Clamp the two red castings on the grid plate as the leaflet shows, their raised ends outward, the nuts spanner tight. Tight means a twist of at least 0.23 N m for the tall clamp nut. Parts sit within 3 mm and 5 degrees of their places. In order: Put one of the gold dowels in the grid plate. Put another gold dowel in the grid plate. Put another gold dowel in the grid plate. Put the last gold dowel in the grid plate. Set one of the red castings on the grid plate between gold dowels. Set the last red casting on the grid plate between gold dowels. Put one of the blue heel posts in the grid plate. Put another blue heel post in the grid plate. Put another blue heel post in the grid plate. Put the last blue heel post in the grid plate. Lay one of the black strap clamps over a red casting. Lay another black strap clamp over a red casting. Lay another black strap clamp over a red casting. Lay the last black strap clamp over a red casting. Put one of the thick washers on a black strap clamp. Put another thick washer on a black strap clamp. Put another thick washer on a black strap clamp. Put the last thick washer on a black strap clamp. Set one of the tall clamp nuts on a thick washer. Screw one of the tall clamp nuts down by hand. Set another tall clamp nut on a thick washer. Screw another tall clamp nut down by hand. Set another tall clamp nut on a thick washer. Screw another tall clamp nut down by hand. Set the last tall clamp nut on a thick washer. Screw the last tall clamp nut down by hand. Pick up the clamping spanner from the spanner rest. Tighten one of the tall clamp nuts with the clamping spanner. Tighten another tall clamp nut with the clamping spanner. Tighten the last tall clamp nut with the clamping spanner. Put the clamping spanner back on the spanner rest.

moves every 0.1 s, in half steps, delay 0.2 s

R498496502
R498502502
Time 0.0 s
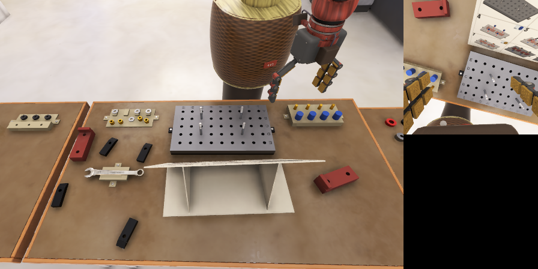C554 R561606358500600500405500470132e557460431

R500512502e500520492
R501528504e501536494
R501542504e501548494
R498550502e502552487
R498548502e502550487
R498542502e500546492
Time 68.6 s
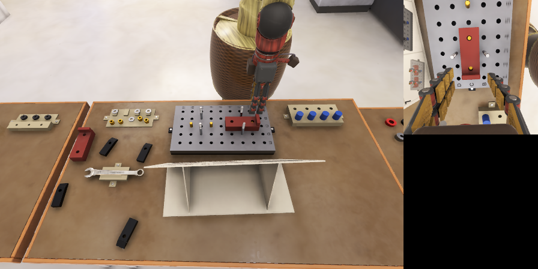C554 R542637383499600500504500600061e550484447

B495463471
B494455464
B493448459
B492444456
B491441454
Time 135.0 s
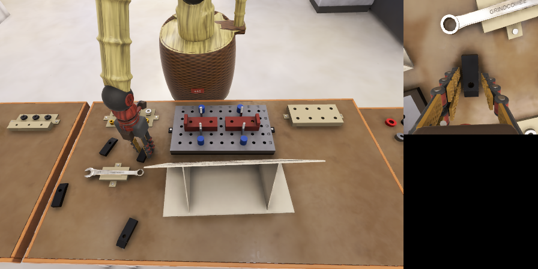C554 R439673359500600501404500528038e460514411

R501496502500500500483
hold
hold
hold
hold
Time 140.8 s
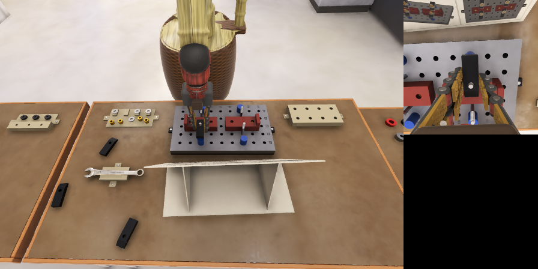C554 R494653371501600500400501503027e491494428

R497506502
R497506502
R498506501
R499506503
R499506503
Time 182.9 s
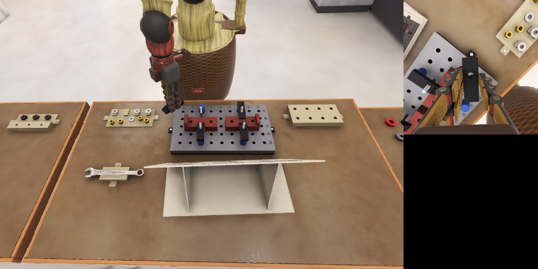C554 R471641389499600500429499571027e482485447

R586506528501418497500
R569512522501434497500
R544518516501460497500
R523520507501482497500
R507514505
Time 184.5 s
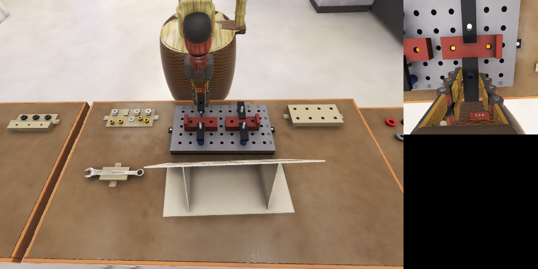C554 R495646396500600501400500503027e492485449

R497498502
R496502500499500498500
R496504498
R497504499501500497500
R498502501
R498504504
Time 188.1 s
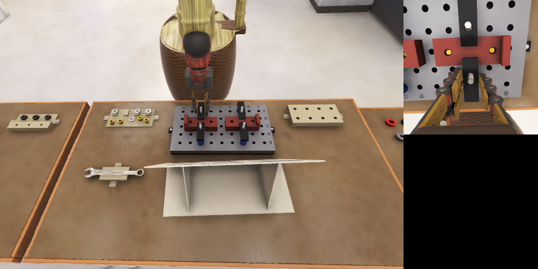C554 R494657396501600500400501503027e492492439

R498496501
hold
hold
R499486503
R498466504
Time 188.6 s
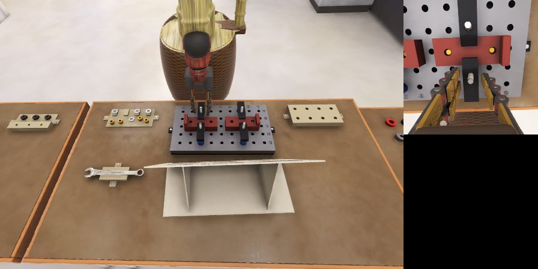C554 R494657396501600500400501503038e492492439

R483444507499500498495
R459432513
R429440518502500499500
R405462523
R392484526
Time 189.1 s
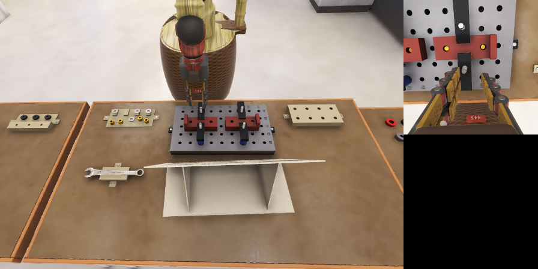C554 R489646397502600499400502503038e490486448

R389494528
R390498530500500504500
R388498531
R390506530
R392518529
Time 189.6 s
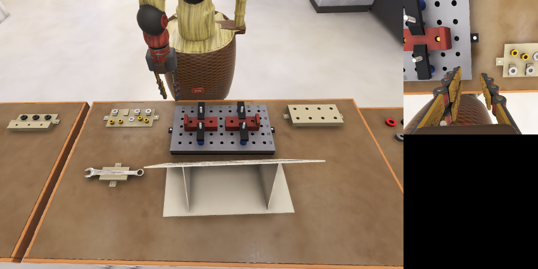C554 R463643403503600499400503502033e481484454

R403538524503502505500
R422562520
R447574512
R470574508
R487562505
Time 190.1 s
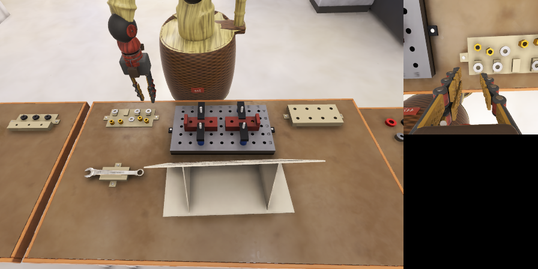C554 R439652408502600500400502503033e467489449

R497546506
R500526504
R502510503
hold
hold
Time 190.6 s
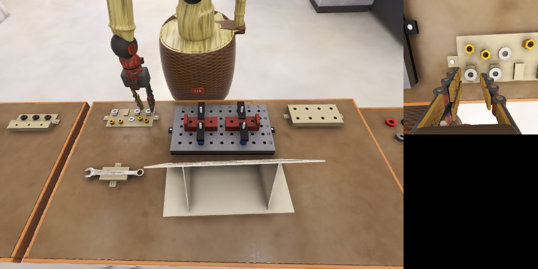C554 R436665409501600501400501503033e458498440

hold
hold
R503498501
R504498502
hold
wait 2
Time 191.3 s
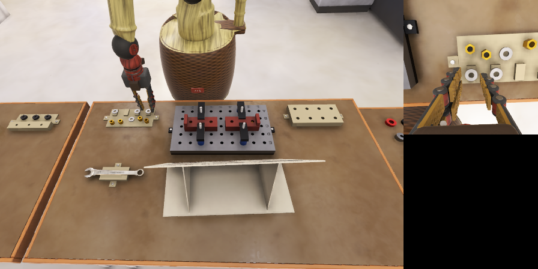C554 R436665409500600501400500503033e458498440

R501506502
R498516501
R498520501
R498516501
hold
hold
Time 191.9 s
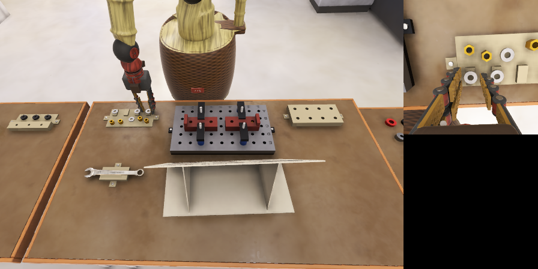C554 R436669409500600501400500503033e457500438

hold
hold
R503498501500500500487
hold
hold
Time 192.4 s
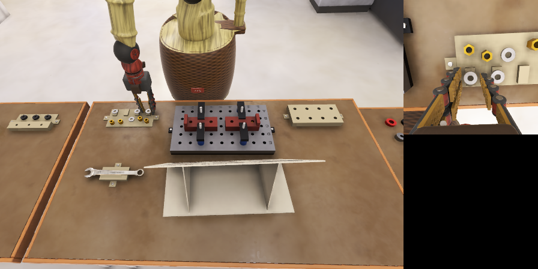C554 R436670409500600501400500503033e456501437

R501496502
hold
hold
hold
R501498502498500501495
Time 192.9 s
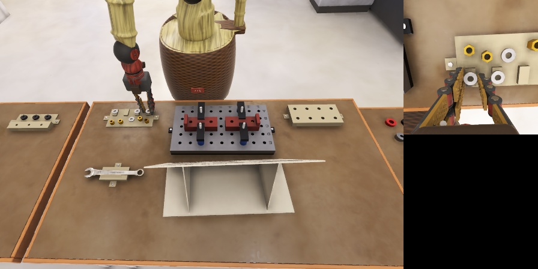C554 R436670409501600501400500503024e456501437

hold
hold
hold
hold
hold
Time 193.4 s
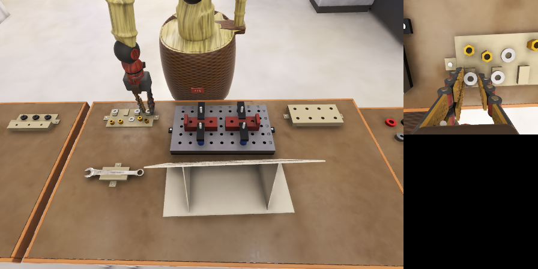C554 R436670409500600500400500503024e456501437

hold
R501474502
R504448502
R510420501
R522406499
R539404491
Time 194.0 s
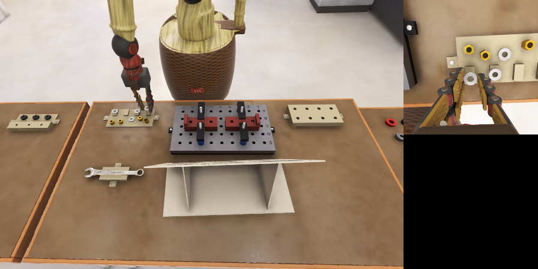C554 R436663409500600500400500503024e459498440

R559414486
R581438480
R597462476
R605482473
R607490472
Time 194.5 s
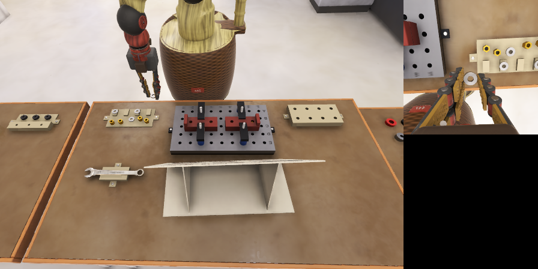C554 R450643406499600500400499504024e474485454

R607494472
R608496474
R604498476
R597500476
R585506478
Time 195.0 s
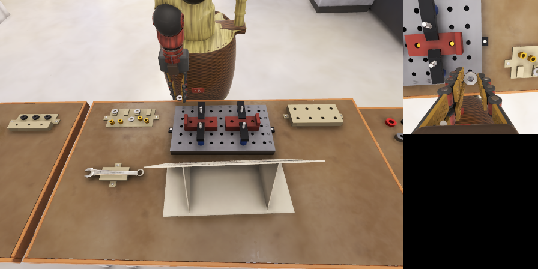C554 R474642399498600501400498504024e485483454

R566512482
R542518489
R521522497
R507514500
R501504502
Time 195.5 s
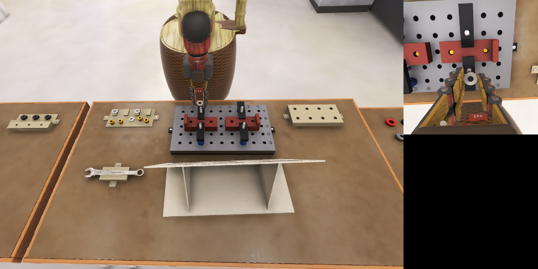C554 R494644394499600501400499503024e492485449

R498498501499500498500
hold
hold
hold
hold
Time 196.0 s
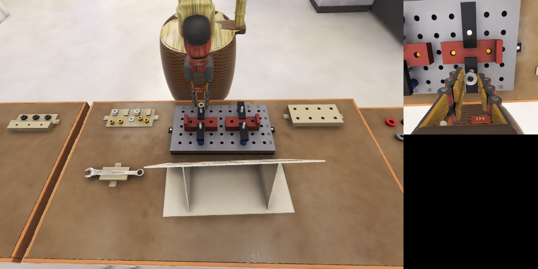C554 R495646394500600500400500503024e492486447

R497496502
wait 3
R497500502
R497504502
R497508502
R497510502
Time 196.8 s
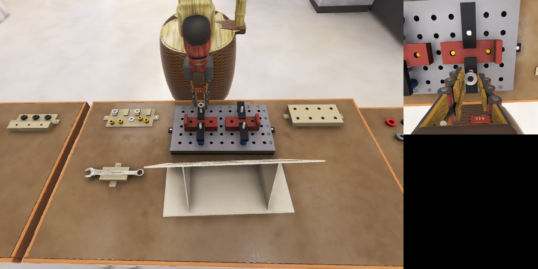C554 R494646394500600500400500503024e492486447

R498508504
R499508503
R499508503
R498508501
R497508502
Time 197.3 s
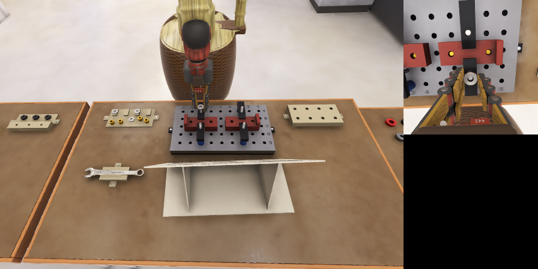C554 R494649394500600500400500503024e492488444

R498508504
R498508504
R499508503
R498508501
R498508501
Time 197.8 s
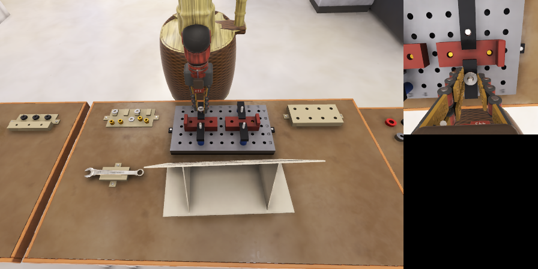C554 R494652394500600500400500503024e492489442

R498506501
R499504503
hold
hold
R498498504500498500510
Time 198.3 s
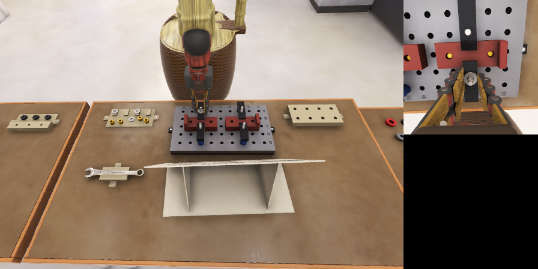C554 R494655394500600500400500503024e492491439

R497498502500498500509
hold
R498498501
hold
hold
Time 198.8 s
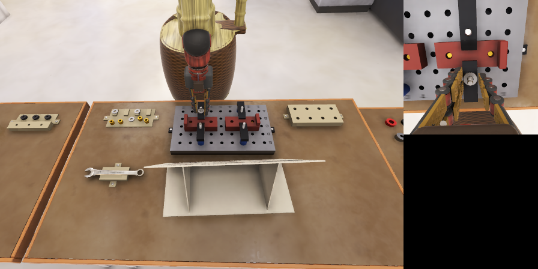C554 R494655394500600500400500503032e492491439

R498488504
R495468503
R482450506
R452442512500494500500
R423452522500488500500
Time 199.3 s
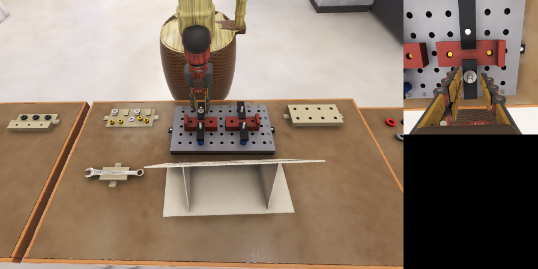C554 R494651394500600500400500503033e492489442

R400470524500486500500
R392488526501486502500
R390496525501486502500
R390498525501484502500
R389498528501484502500
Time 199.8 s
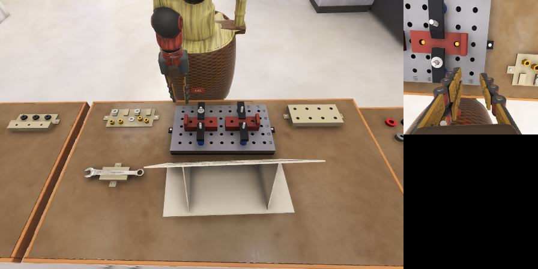C554 R472643399501600500400501492033e484484452

R389498528502486503500
R389498528500486504500
R391504527500486504500
R392514526500484504500
R402534523502484503500
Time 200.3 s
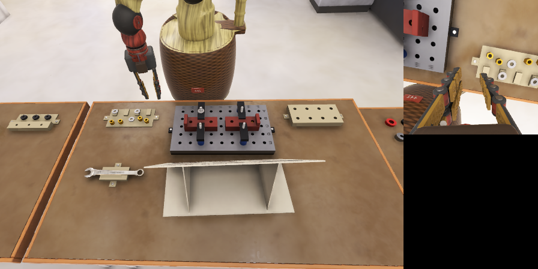C554 R447643404502600500402502481033e473485453

R421558519502486503500
R445574513502488503500
R470574508500488504500
R487562505499490503500
R499548505
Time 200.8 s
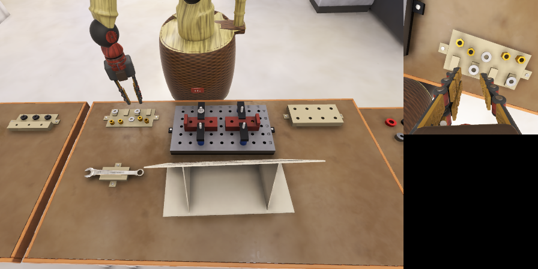C554 R424656409502600501405502468033e457492447

R499530503
R501514502499500503500
hold
hold
hold
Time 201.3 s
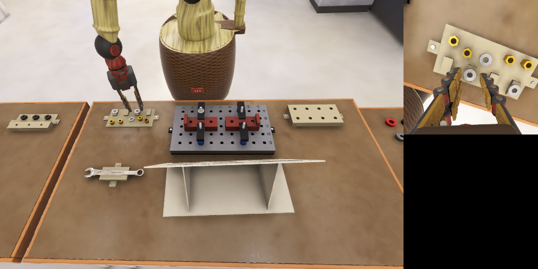C554 R423665409501600500407501464033e451500441

hold
hold
R504498502
hold
R504496502
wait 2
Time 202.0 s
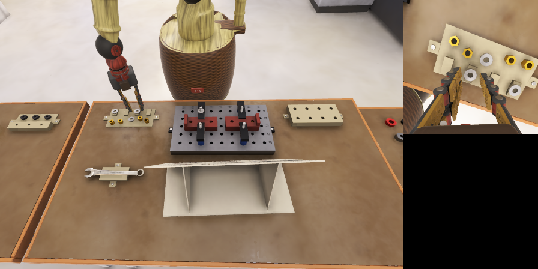C554 R423666409501600500407501464033e451500441

R504508502
R503518501
R503520501
R500514500
hold
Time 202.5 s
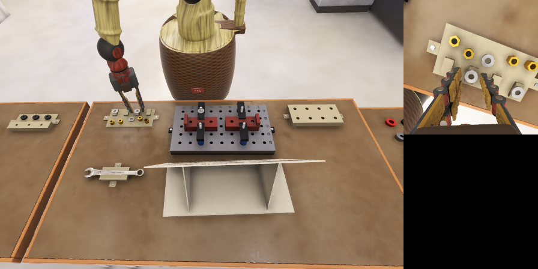C554 R423668409501600500407501464033e450501439

hold
hold
hold
R501498502500500500487
hold
hold
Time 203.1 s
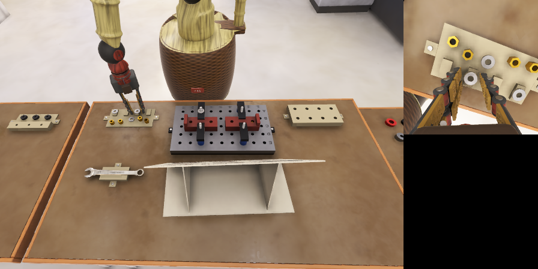C554 R423670409501600500407501464033e449503438

hold
hold
hold
hold
hold
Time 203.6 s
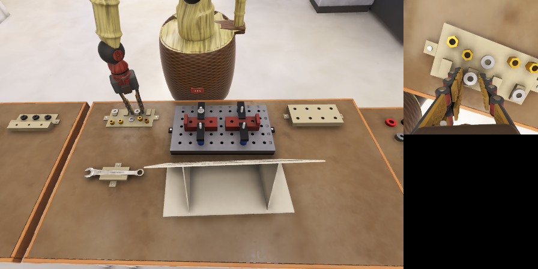C554 R423670409501600500407501465028e449503438

R503496501500500500495
hold
hold
hold
R502472503
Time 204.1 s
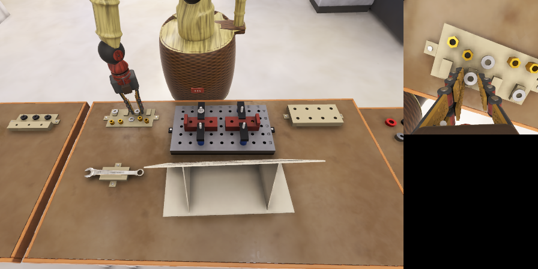C554 R423670409501600500407501464024e449503438

R504444502500498500500
R512414497500494500500
R523400491500488500500
R543402479500486500500
R565416469502486499500
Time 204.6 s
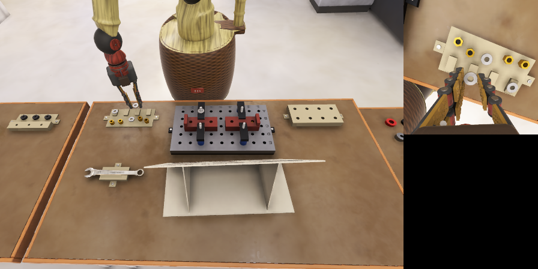C554 R425658409500600500408500462024e454496443

R584444458502486499500
R596468451499486498500
R604486448498486497500
R606492447498486497500
R607496449500486496500
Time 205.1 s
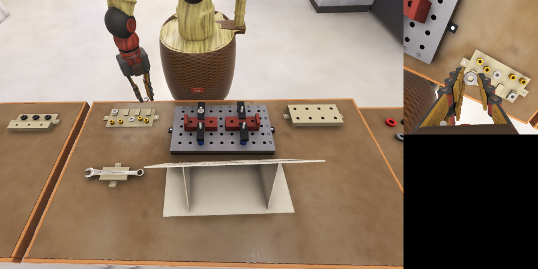C554 R444642399499600501413499451024e471486450

R604496448498484497500
R604496448498484497500
R604494448498486497500
R604496448499486498500
R598498450499486498500
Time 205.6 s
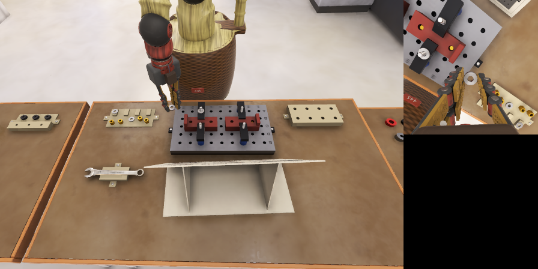C554 R468642387499600500420500441024e482486445

R586506457500488496500
R568512465500492496500
R543520479498494497500
R522522490
R506516499
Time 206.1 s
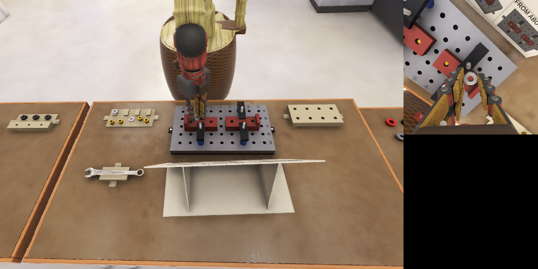C554 R492643375500600501427500432024e490488437

R500504500
hold
hold
hold
hold
R497498502
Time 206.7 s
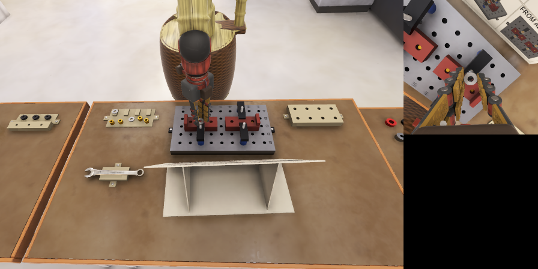C554 R494646374501600500427500431024e492490434

hold
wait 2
R497500502
R497504502
R498508501502500499500
R498508501
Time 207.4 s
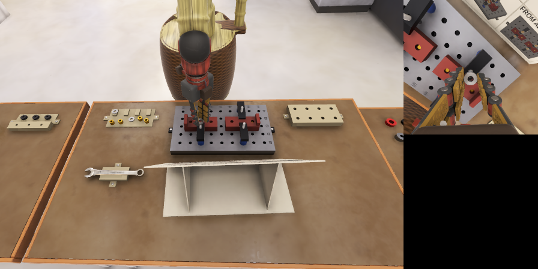C554 R494647374501600500427500431024e492490434

R498508501500500500500
R498508504
R498508504
R498508504
R498508501
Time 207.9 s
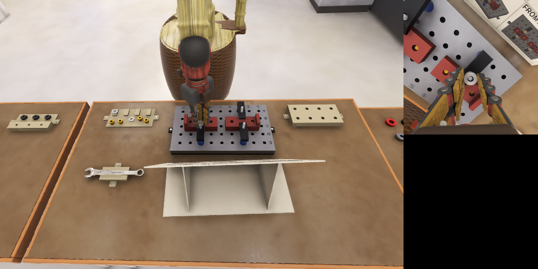C554 R494650374501600501427501432024e492492432

R499508503
R499508503
R499508503
R498508501
R498506501
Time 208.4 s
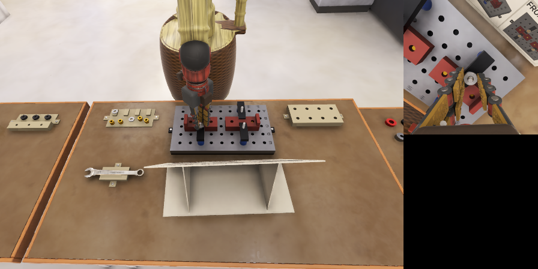C554 R494652374501600501427501432024e492494430

R498506501
R497504502
hold
hold
hold
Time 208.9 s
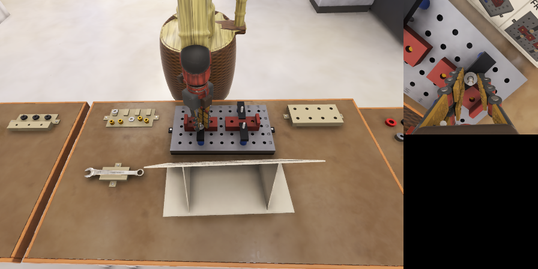C554 R494655374501600501427501431024e492495428

R499498503500500500510
R499498503500500500509
hold
hold
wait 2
R497488502
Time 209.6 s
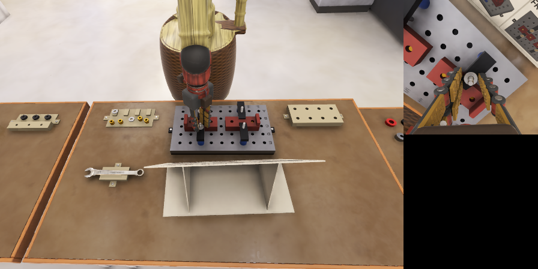C554 R494655374500600501427501431033e492495428

R495466503
R480446509
R448442521
R417454537
R399472541
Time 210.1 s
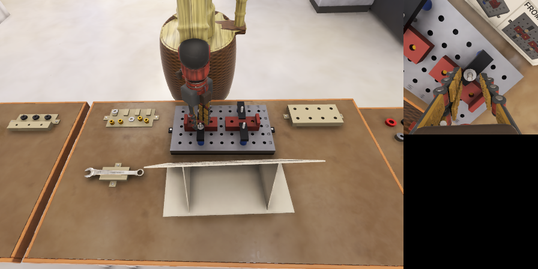C554 R493651374501600500427501431033e491492432

R393488542
R391496543
R389498544
R390498546
R390500546
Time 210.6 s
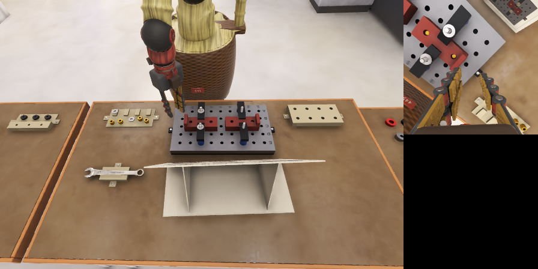C554 R468643383502600500427501431033e481487442

R390498546
R389498544
R390498546502500503500
R392498545
R391498543
